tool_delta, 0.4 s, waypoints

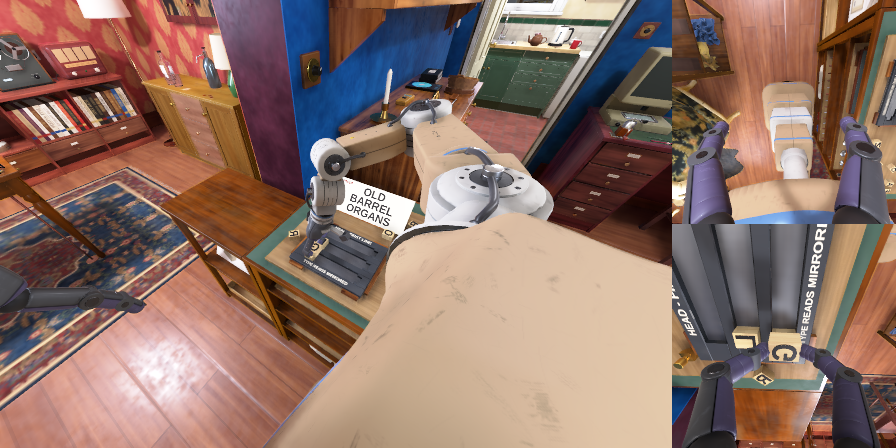R -62 529 427, -18 98 12, -53 0 -85, 31, tips 0 -23 145, 0 24 146. L -295 272 63, 0 100 0, 53 0 85, 126, tips 0 75 146, 0 -74 147. Base. Head -58 45. Camera 611, 0 71 70, 100 0 0

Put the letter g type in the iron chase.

R500500500500500500485t500513496i500481494 L499500500 B430499500
